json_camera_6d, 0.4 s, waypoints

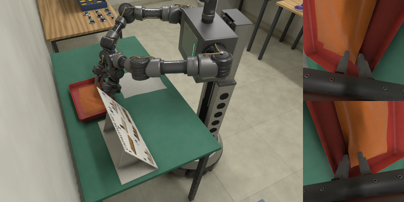R -363 -121 1524, -35 84 41, -80 -4 -60, 23. L -279 0 1405, -35 84 41, 80 4 60, 23. Base. Camera 1032, 0 -70 -71
{"right": {"position": [-0.363, -0.121, 1.524], "rotation": [0.491, 0.539, -0.684, -0.798, -0.038, -0.602], "gripper": 0.023}, "left": {"position": [-0.279, 0.000, 1.405], "rotation": [-0.488, -0.541, 0.685, 0.799, 0.039, 0.600], "gripper": 0.023}, "base": [0.000, 0.000, 0.000]}

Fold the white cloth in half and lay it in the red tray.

{"right": {"position": [-0.343, -0.161, 1.498], "rotation": [0.475, 0.543, -0.693, -0.833, 0.022, -0.553], "gripper": 0.027}, "left": {"position": [-0.263, -0.038, 1.379], "rotation": [-0.480, -0.543, 0.689, 0.827, -0.018, 0.562], "gripper": 0.027}, "base": [0.000, 0.000, 0.000]}
